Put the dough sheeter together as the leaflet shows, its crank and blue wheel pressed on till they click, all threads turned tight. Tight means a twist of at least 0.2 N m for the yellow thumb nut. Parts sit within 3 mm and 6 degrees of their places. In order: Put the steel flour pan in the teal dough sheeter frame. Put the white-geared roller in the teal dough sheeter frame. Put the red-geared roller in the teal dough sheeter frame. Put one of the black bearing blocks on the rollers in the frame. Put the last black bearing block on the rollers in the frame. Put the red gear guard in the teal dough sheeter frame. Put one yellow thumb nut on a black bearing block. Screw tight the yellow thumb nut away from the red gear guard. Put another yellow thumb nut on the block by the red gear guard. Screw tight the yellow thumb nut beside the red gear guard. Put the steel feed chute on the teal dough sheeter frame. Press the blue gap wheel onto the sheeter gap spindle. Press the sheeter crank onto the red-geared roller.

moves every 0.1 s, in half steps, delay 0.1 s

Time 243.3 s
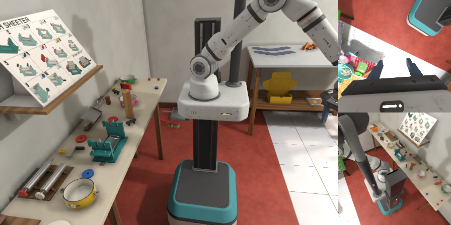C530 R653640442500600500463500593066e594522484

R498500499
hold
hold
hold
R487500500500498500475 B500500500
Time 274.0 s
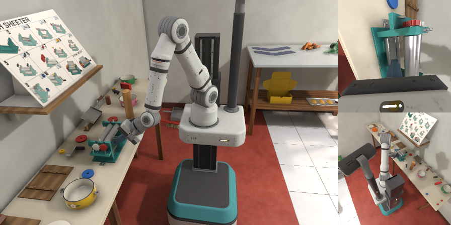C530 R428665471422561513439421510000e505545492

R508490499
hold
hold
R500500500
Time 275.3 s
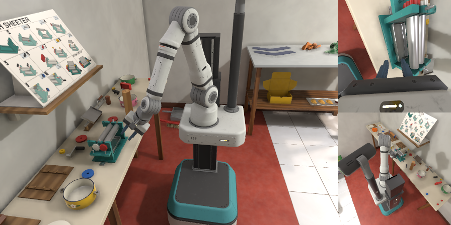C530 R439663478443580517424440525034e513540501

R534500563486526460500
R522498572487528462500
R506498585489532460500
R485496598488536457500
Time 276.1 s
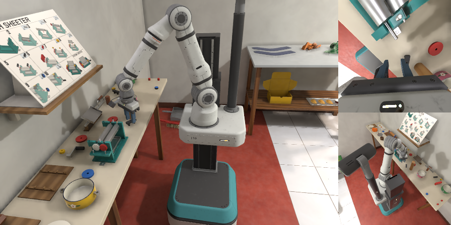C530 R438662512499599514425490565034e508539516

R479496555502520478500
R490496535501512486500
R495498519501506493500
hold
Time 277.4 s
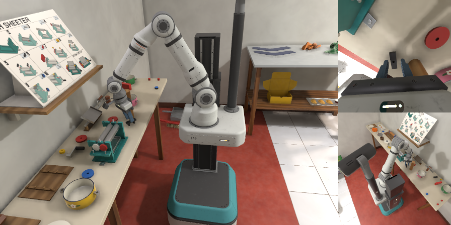C530 R435672525516598514434500575034e489547520

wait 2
R500500500
hold
R500500500500500500474
hold
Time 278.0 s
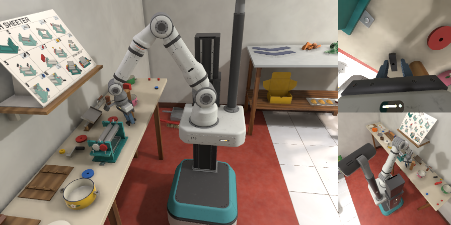C530 R435673525516598514434500575034e489547520

hold
hold
hold
hold
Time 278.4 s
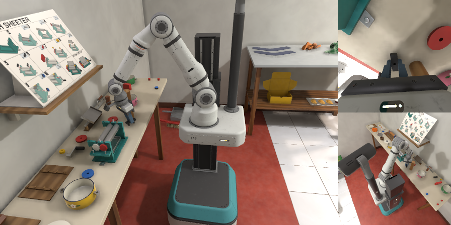C530 R435673525516598514434500575017e489547520

R500492500
R500480500
R499460494499494502500
R498440483497482500500
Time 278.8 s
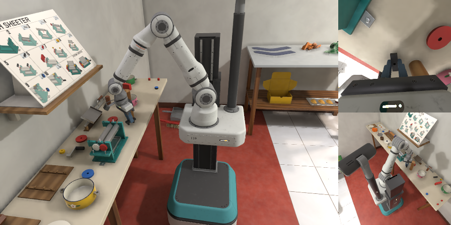C530 R435671525516598514434500575017e492545520

R496426466495464503500
R495424449492446504500
R495428437490432502500
R492434430490426502500
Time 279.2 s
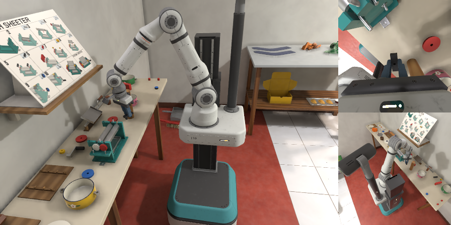C530 R434657518510599514415501553017e503540518

R491440426492424504500
R489444422493424505500
R488452419495424506500
R488460416498426506500
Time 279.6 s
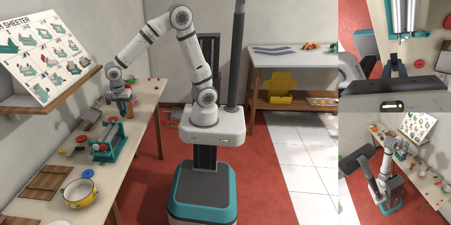C530 R433646505502599512401500510017e509539516

R488470413499426507500
R487482408502426510500
R486492406504424511500
R481498405505426509500
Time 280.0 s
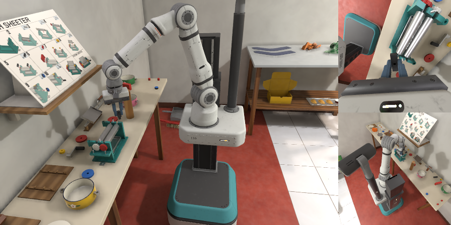C530 R430639485489599510412495454017e512538511

R473500406507426508500
R463498406506426505500
R458496412507428501500
R453496421507434498500
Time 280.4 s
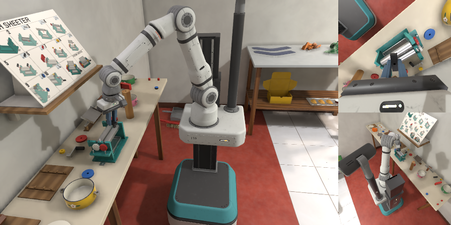C530 R424639466480598507447495416017e507541504

R457506435507444498500
R465520451504456498500
R478528470503472497500
R488528486501486498500
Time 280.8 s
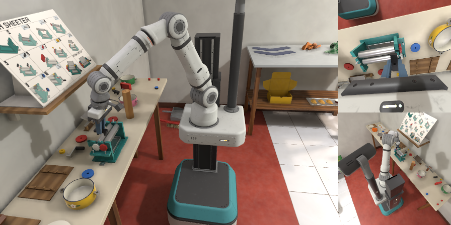C530 R416641454480598504480500402017e499545497

R495520496
R500510500
hold
hold
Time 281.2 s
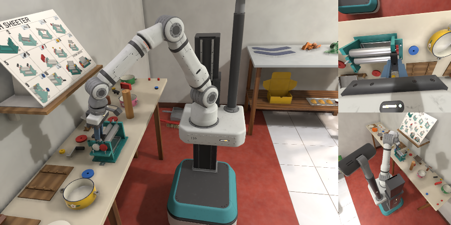C530 R415645453480598504484501401017e497546496

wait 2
R499500502
R496504505499500502500
R493508505
R497510503
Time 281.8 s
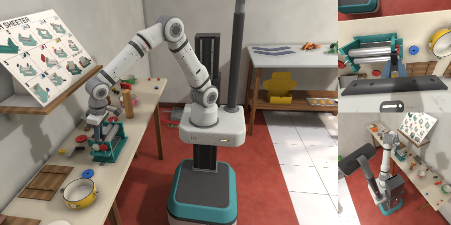C530 R415645453479598504483500401017e497546496

R500512500
R500512500
R500512500
R500512500
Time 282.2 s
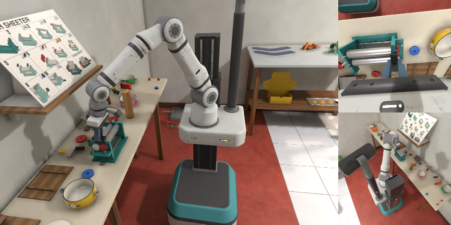C530 R414648453479598504483500401017e496547496

R500512500
R500512500
R500512500
R500510500
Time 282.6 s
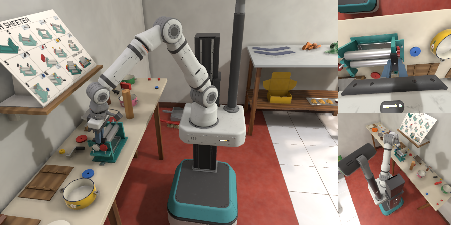C530 R414650453479598504483500401017e496547495

R500508500
hold
hold
R500500500500500500500
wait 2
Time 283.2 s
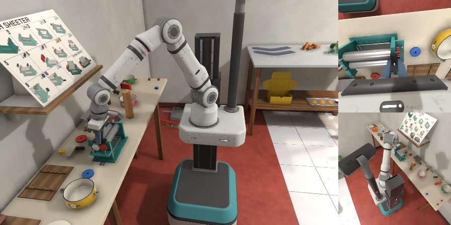C530 R414651453479598503483500401017e495548495

hold
R500500500500500500517
hold
hold
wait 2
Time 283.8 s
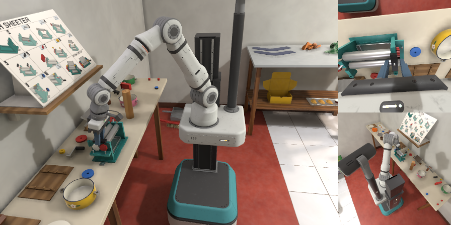C530 R414651453479598503483500401034e495548495

hold
R500498500
R503490500
R506478502498500499500
R511462509498504499500
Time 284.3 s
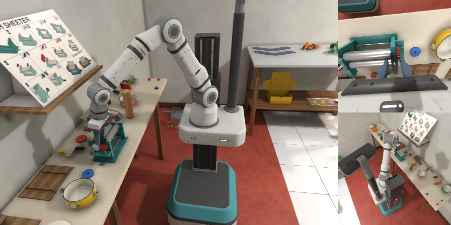C530 R415649453479598503483500401034e496547496

R512452520496512502500
R515458545493528505500
R514470572491544508500
R512482597487556510500
